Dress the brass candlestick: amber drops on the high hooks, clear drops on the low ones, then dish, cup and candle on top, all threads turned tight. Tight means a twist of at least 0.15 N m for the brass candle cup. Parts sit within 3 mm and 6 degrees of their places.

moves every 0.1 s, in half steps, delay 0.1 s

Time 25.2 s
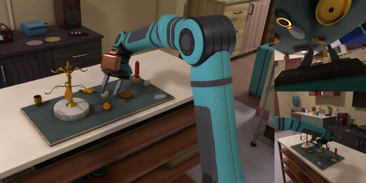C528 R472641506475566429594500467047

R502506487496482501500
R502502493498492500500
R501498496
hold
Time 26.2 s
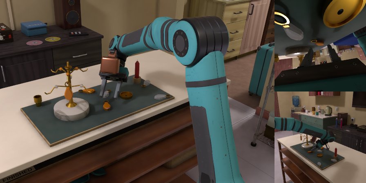C528 R472643503484564425598500479047

R492528463
R493524467
R495516475
hold
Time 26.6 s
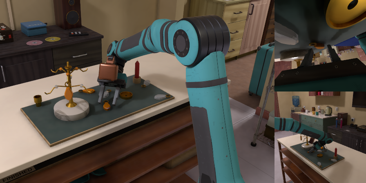C528 R471648497485564425598500480047

hold
R502500498502500500477
R502498498
hold
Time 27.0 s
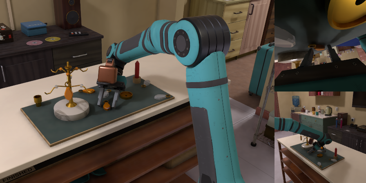C528 R471649496485564425598500480047

R500498498500500500500
R500498498
hold
hold
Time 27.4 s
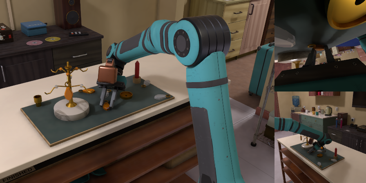C528 R471649496485565425598500480028

hold
R502482498
R500468498502502500500
R498458498508510500500
R494458499518520500500
R490458500527528500500
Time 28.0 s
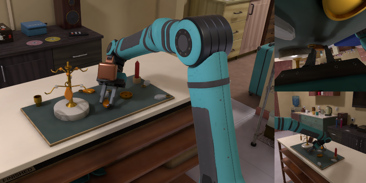C528 R471645496483566427598500478028

R486456501531534501500
R482454503533538499500
R481454506535540499500
R480452508535540497500
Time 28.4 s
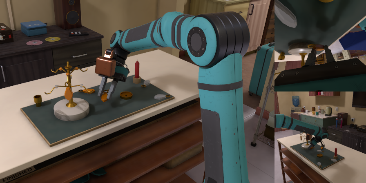C528 R468639497472577443592505461028

R479452512535538495500
R477452517534538496500
R474452522534538494500
R474452529534540494500
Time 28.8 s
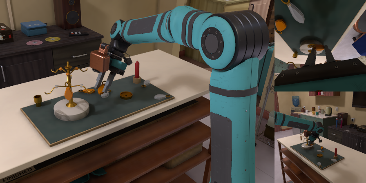C528 R465631499464586465582511444028

R471450536534540493500
R469450541532540492500
R466450546532540491500
R463454551530540490500
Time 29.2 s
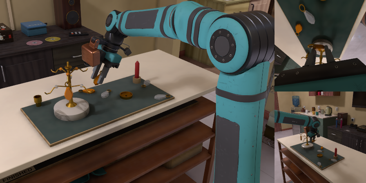C528 R460624505463592489568519430028

R459456550529542489500
R453458549526542488500
R446460544525544487500
R438466538522544486500
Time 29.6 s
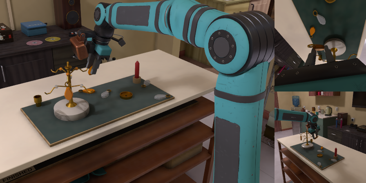C528 R454617513469595511552527419028

R429470527521544485500
R420476513518546484500
R413482501514546485500
R410488488511548485500
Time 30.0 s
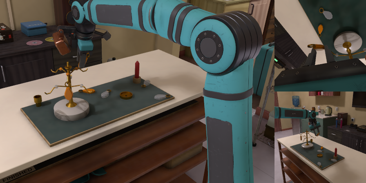C528 R442613518483595527534532411028

R407492480507548486500
R408498472504550485500
R411502466503550484500
R417506460503550484500
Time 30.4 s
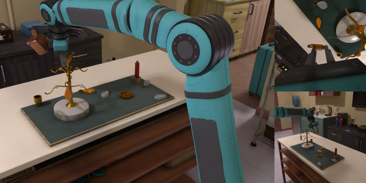C528 R426613515501594534509533406028

R426506457502548484500
R437508456501548484500
R449510455500548484500
R464512457499548484500
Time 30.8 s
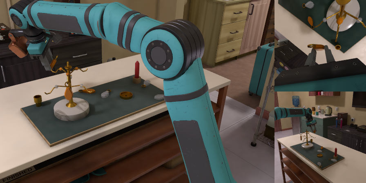C528 R415614509516593532489534407028

R476514457497548482500
R492516461496546482500
R505518465496544485500
R514516472496536487500
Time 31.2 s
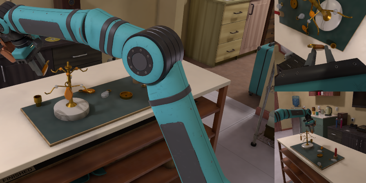C528 R411617502533591525469535412028

R518512480496526491500
R514506487498516495500
hold
hold
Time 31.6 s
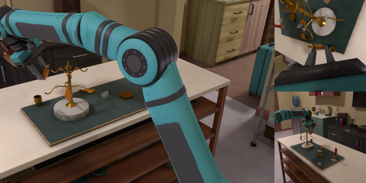C528 R413619499541590518457536417028

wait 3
R503498501
R504498503
hold
hold
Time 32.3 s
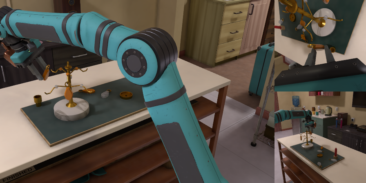C528 R414619499541590517457535417028

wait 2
R509500495497500495500
R515506494495498489500
R522510491492498484500
R527514491491498478500
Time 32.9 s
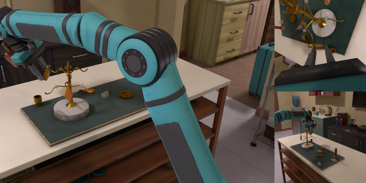C528 R415619499542589516458535416028

R530514488490500474500
R532516487490500469500
R532514488491500469500
R530512489491500469500
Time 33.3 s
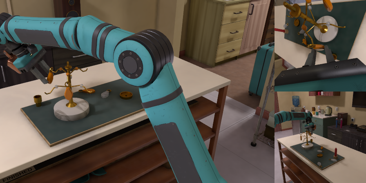C528 R419622497554584512463536414028

R525510492491500473500
R517510494492500479500
R509506497495500487500
hold
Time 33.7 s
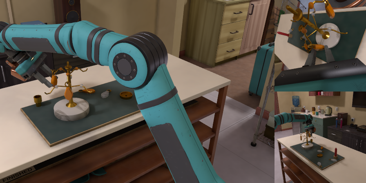C528 R423625496566575509469537412028

hold
hold
R504496499500500500520
hold
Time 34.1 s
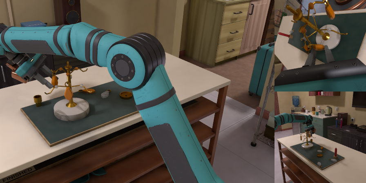C528 R423625496568573508470537412028

hold
R502498499
R499498503
R487498506
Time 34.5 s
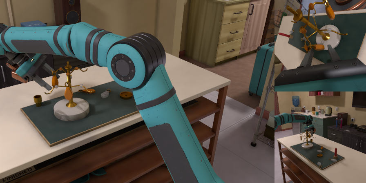C528 R423625496568573508470537412048

R475498515
R463502534499496509500
R464508555495494516500
R494512578489494523500
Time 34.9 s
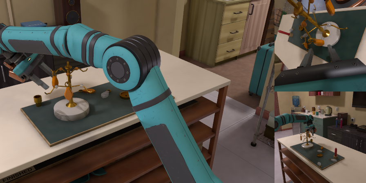C528 R419625499567574508470536412048

R533518592482498521500
R567524600475502515500
R584528598472506510500
R590532594470508506500
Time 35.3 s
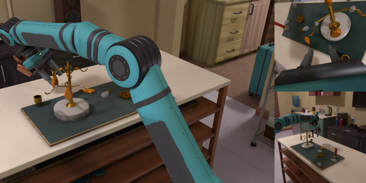C528 R423629513559581501468524408048

R593534590470506506500
R591538580473506508500
R585540566477504507500
R568540543482504505500
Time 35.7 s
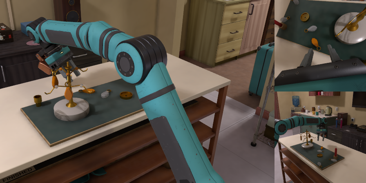C528 R437635527555582485464507407048

R549536522488502503500
R528524506
hold
hold
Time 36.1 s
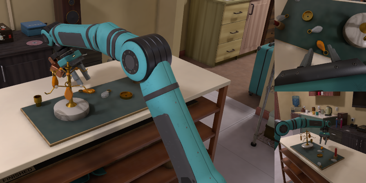C528 R445641531554582479463500407048

R501498497
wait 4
R499496496
hold
hold
hold
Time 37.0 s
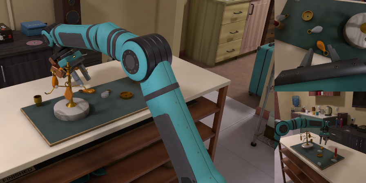C528 R445641531554582479463500407048

hold
R507508495
R514518492
R522530489
R525534488
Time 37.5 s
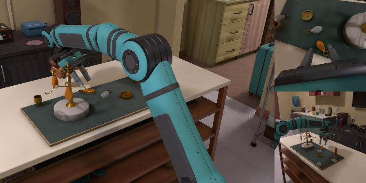C528 R446642531554582479463500407048

R525536488501500502500
R523532488
R516522491
hold
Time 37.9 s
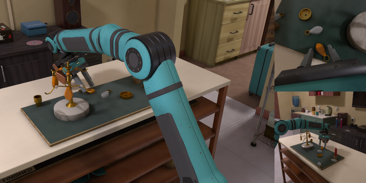C528 R450648529553582479463500407048

hold
R501498497500500500476
hold
hold
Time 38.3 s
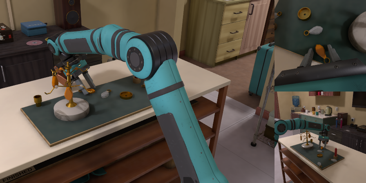C528 R451649529553582479463500407047

hold
hold
hold
R499482498
R501468497499498503500
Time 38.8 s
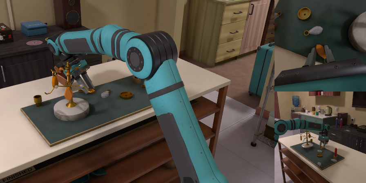C528 R451649529553582479463500407028

R500454496500496511500
R501448493500492522500
R506448487500488532500
R508450482499484541500
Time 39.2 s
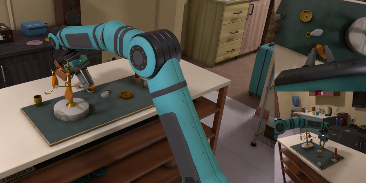C528 R451643528548585480465497406028

R513454476497482544500
R517456473496480546500
R517458474494480543500
R520458474491478544500
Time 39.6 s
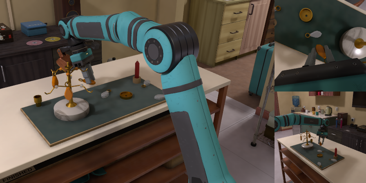C528 R453636525529594482477489403028

R519458473489478543500
R520458474488478543500
R518458471488478542500
R517458472486478542500
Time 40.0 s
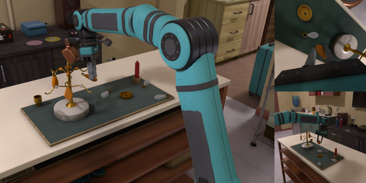C528 R456630521508597479493479402028

R518460469484476541500
R518460468484476540500
R519462467482474539500
R519462464483474537500
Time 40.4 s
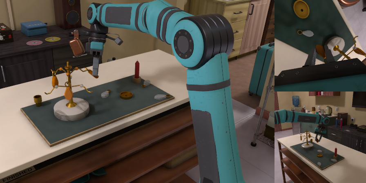C528 R458624517490595470511472405028

R518466460481474536500
R515468456481474535500
R509478457481474534500
R501488458482476530500
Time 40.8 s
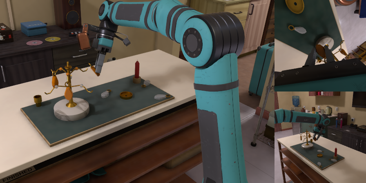C528 R461619510475587457533466412028

R494496466484480524500
R490502474487484519500
R493502483
hold
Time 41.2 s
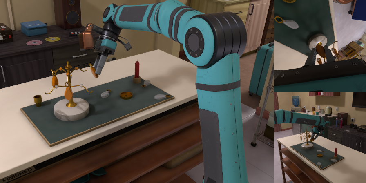C528 R460619506470581449545465418028

R498498495
hold
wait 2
R494500494497500505500
R488506489494500510500
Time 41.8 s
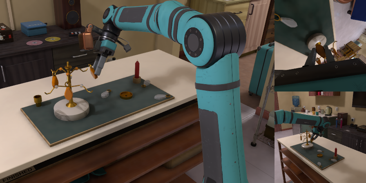C528 R460619505470579447547464419028

R481510485488498516500
R476514481485498521500
R476514478483500525500
R476514478480500528500
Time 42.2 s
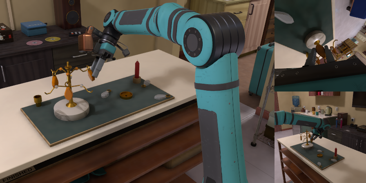C528 R457621503464573443550464422028

R477512477479500529500
R477512480476500528500
R482510484480500525500
R487508488484500518500
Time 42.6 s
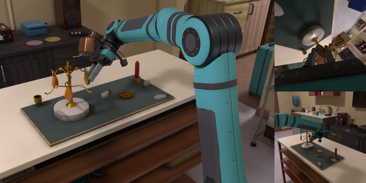C528 R453623500453560435556463426028

R493504492490500513500
hold
hold
R501498496
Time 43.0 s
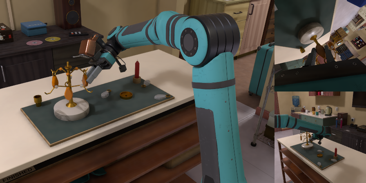C528 R452624499449552432559463428028

hold
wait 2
R500498497501500498520
hold
hold
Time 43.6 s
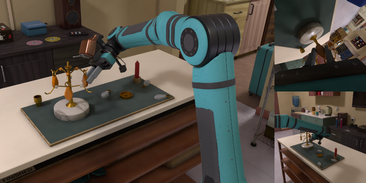C528 R452625499449552432559463428033

hold
R503496500
R514496509
R528498520
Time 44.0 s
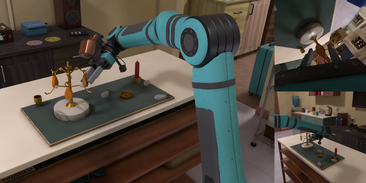C528 R452624499450553432558463428048

R544502531506494492500
R555506537513486484487
R564510539520480475500
R568512540525476469500
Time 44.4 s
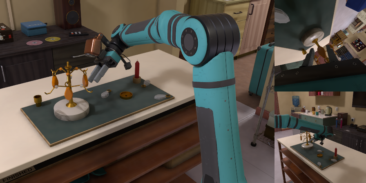C528 R459625504455558432559462429035

R570516541530474468500
R570518542532470469500
R569518542535470472500
R569518544536468476500
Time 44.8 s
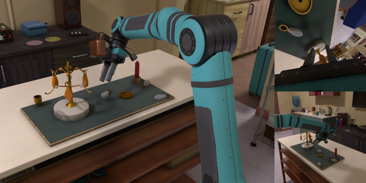C528 R470628511475574437563463432035

R566514544538468478500
R565514545538468479500
R564512546538468482500
R563512548539468483500
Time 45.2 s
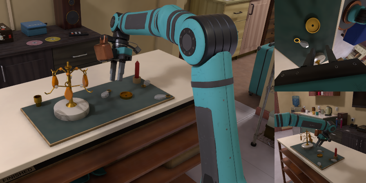C528 R480631518494587451570468436035

R562510547539466487500
R560510547539466488500
R559510546540464489500
R557508548540464493500
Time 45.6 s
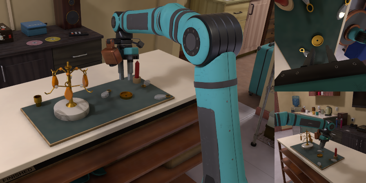C528 R490633526508595470579475444035

R554508548540464495500
R553506547540464496500
R552504546540464498500
R550502544539462498500
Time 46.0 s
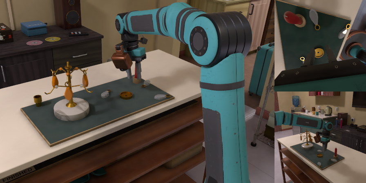C528 R499635534515599493588484456035

R547500544538462500500
R544502544538462502500
R541504543537462503500
R538506541537462505500
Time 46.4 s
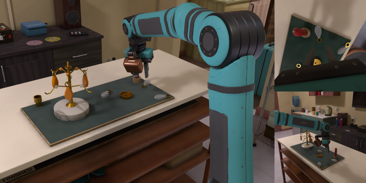C528 R506636542514598516596491473035

R530510538536462505500
R523516534534466507500
R514518528527472506500
R506516519521478506500
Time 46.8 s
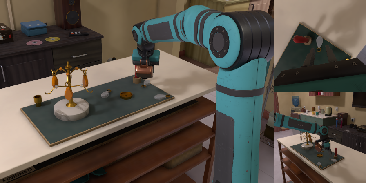C528 R511638548506593536600497491035

R503510510
hold
hold
R500498498502500500500
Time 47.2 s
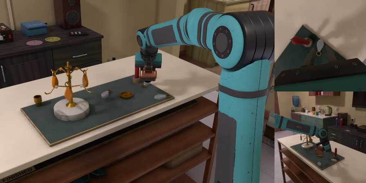C528 R512640550501591542600499499035

hold
hold
R500496498
R500502500
R500514506
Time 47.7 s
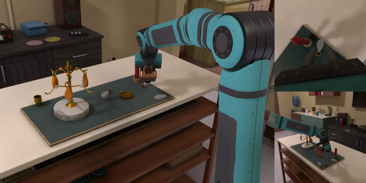C528 R512640550501590543600499499035

R500526512500500502500
R500536516
R500540516
R500538516
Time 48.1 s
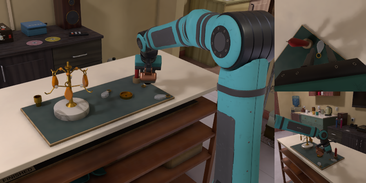C528 R512644552500590543600500499035

R500530512500498500500
hold
R500506502
R500500500500500500500
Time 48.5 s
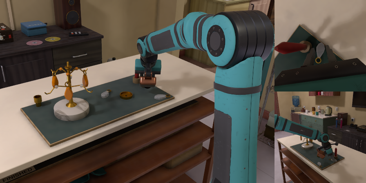C528 R512650555500591543600500499035

R500498498500500500489
hold
hold
hold
